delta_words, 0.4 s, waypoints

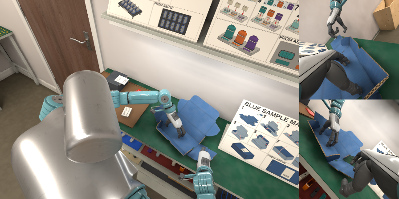R 274 855 361, 14 95 29, 34 -32 88, 34, tips 15 13 111, 15 82 112, 6 43 74. L 166 895 553, 1 100 0, -69 1 72, 82, tips 15 3 124, 20 -94 125, 2 -94 124. Base. Camera 1741, 3 75 66, 100 -3 0

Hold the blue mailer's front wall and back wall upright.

R right 28 up 37 away 32 tipaway 8 cw 18 tipleft 38 open 34t500476513i500521513m500500500 L left 4 down 14 away 1 cw 1 tipleft 1 close 3t500497500i500500500m501500501 B500500500
